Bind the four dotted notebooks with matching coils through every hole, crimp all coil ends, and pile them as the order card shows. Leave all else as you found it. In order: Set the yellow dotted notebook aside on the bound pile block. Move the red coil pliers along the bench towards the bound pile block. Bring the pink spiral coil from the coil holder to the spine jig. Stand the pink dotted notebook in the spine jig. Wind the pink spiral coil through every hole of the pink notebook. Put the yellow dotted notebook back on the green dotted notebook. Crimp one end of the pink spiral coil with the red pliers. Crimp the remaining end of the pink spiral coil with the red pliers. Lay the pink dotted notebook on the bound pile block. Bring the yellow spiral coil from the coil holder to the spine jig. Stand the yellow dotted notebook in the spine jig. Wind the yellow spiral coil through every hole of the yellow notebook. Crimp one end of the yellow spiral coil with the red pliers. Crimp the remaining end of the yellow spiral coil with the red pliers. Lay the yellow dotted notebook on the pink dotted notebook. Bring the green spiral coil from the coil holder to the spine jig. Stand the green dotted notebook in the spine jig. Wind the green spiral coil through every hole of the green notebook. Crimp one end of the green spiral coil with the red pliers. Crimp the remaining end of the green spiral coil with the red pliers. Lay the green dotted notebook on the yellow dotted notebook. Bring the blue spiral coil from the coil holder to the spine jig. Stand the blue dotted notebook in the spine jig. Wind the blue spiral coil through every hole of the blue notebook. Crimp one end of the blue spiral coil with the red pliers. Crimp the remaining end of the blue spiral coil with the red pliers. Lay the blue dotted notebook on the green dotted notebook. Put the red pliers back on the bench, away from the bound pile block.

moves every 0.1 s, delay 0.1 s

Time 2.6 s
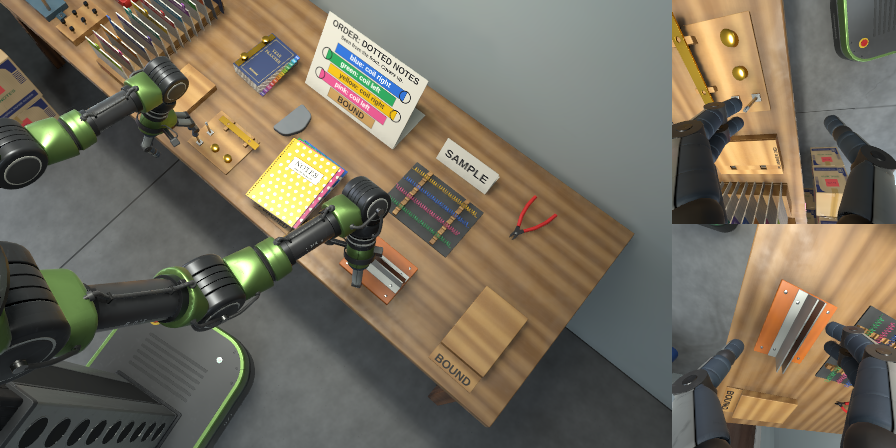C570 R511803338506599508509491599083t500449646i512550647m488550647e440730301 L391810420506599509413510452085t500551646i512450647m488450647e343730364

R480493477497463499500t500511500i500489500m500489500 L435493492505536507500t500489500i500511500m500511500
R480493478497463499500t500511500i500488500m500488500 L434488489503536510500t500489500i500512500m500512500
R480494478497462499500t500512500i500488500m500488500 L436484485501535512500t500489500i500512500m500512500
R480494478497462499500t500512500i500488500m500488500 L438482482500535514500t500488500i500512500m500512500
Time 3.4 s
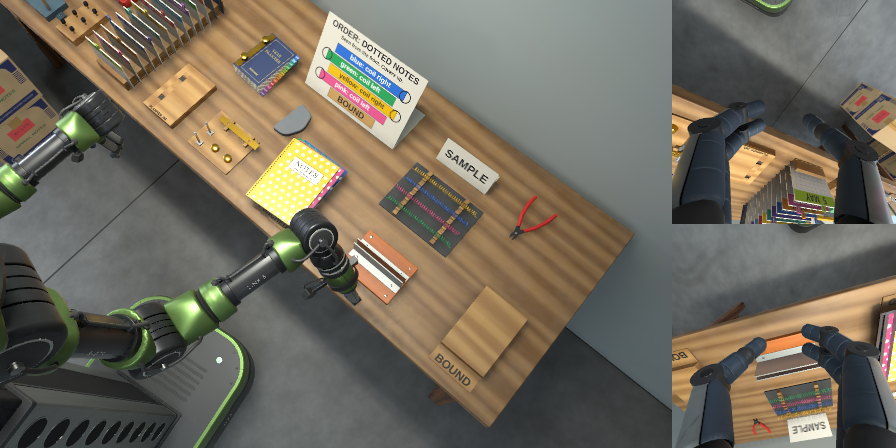C570 R498798323501600505429497570037t500473645i512527646m488527646e415739282 L351801410489599510406486531041t500529645i512472646m488472646e315739336

R480494477498463499500t500510498i500492499m500492499 L477492488497518510500t500492498i500506499m500506499
R480494477497463499500t500499501i500499501m500499501 Lt500486496i500511498m500511498
R480494478497462499500t500505499i500496499m500496499 L495498497t500498500i500502500m500502500
R480494478497462499500t500498501i500501501m500501501 Lt500493499i500506499m500506499
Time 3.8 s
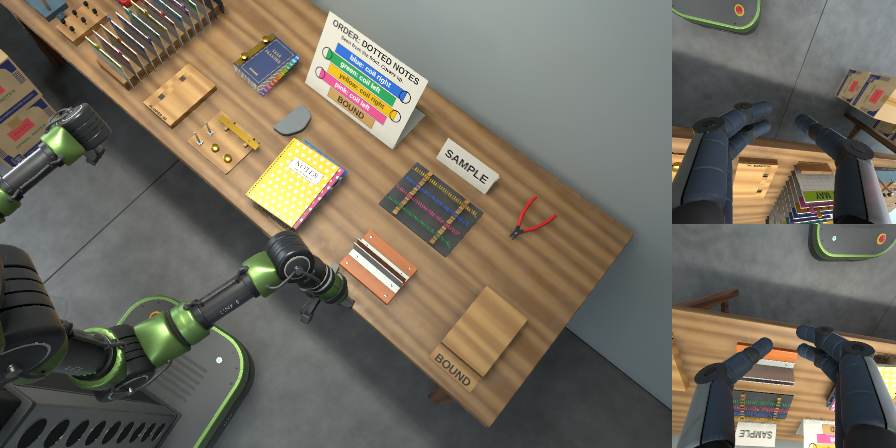C570 R492797316500600503406499533026t500478644i512522646m488522646e403739274 L345799407482598510414479546019t500517642i512481645m488481645e311739332

R482494479498465499500t500498501 Lt500507503i500496502m500496502
R485494482499471499500
R489496487499480499500
R494498493
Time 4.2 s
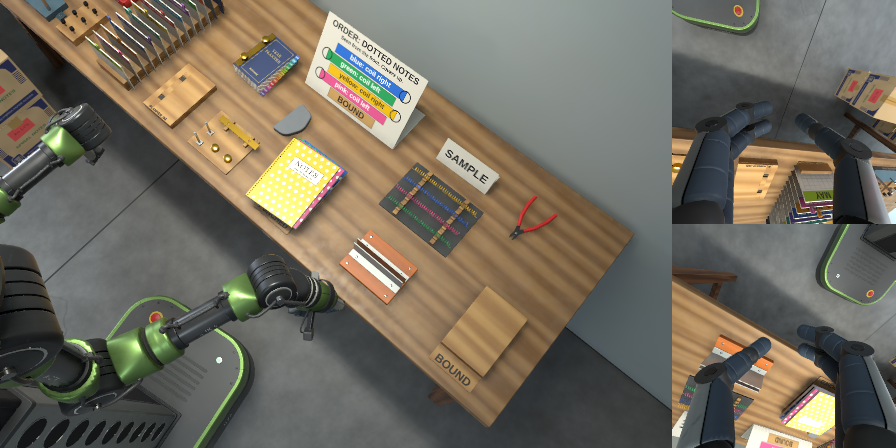C570 R487795310500600501400500498029t500477645i512523647m488523647e393738269 L345799407481598510414479546028t500523645i512478647m488478647e311739332

hold
R499499499500499500500
hold
hold
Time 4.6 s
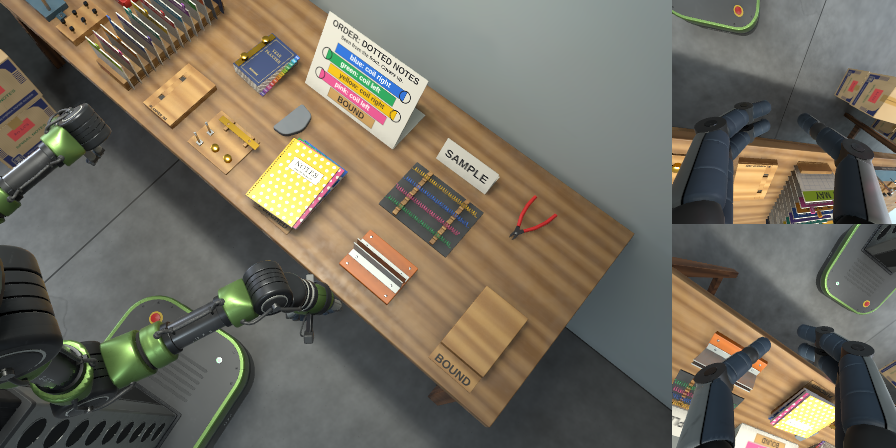C570 R486795309500600500400500495029t500476645i512523647m488523647e392737269 L345799408481598510414479546029t500524645i512477647m488477647e311739332

hold
hold
R498499498
L499499498
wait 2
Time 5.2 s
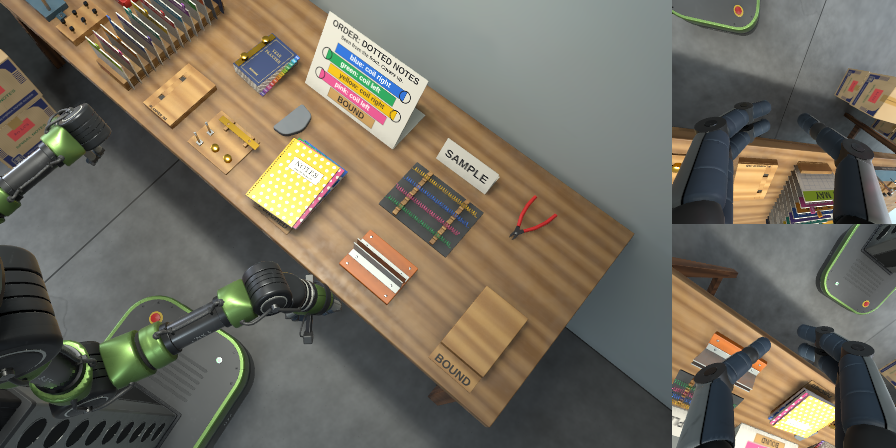C570 R486795309500600500400500495029t500476645i512523647m488523647e391737269 L345799407481598510414479546029t500524645i512477647m488477647e311739332

L499500499
R499500499
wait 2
B502496499
B506489498
